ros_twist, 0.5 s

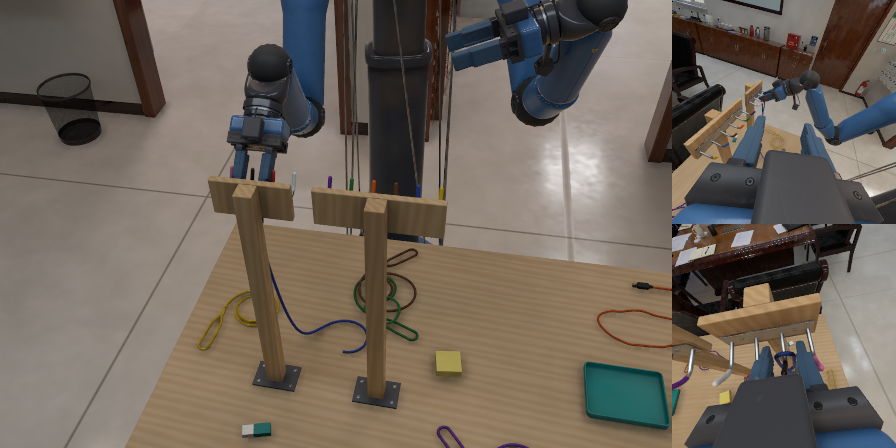R 611 -307 449, 76 -17 -62, -22 -98 -1, 34. L 523 41 645, 2 -96 -28, -100 -2 1, 52. Camera 1487 -132 1151, -74 -3 -67, 0 100 -4

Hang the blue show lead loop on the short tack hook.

right_twist: {linear: {x: -0.049, y: 0.011, z: 0.040}, angular: {x: 0.00, y: 0.00, z: 0.00}}
right_gripper: {position: 0.034}
left_twist: {linear: {x: 0.000, y: 0.000, z: 0.000}, angular: {x: 0.00, y: 0.00, z: 0.00}}
left_gripper: {position: 0.052}
